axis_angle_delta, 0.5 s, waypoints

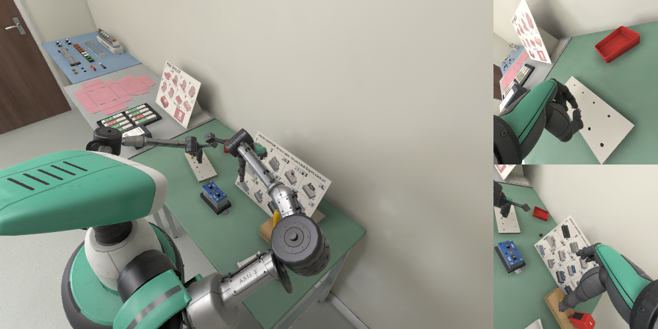R 454 71 373, 1 1 -100, 88 48 1, 96, tips 15 -12 123, 21 106 124, 4 106 125, -13 107 122, -28 104 102. L 493 503 73, 2 1 -100, -54 -84 -2, 0, tips 18 -35 106, 19 -54 108, 6 -44 65, -10 -42 57, -22 -42 52. Base. Camera 26 -442 1036, 45 55 -70, 77 -64 -1

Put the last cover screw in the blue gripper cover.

right position: 0.0 0.0 0.0; thumb: 0.0 0.0 0.0; index: 0.0 0.0 0.0; middle: 0.0 0.0 0.0; ring: 0.0 0.0 0.0; little: 0.0 0.0 0.0
left position: -6.2 -11.6 2.4; rotation: -0.06 -0.05 1.00 12.6; thumb: 0.0 -0.4 -0.2; index: 0.1 0.4 -0.2; middle: 0.0 0.0 0.0; ring: 0.0 0.0 0.0; little: 0.1 0.1 0.1
base: 0.0 0.0 0.0
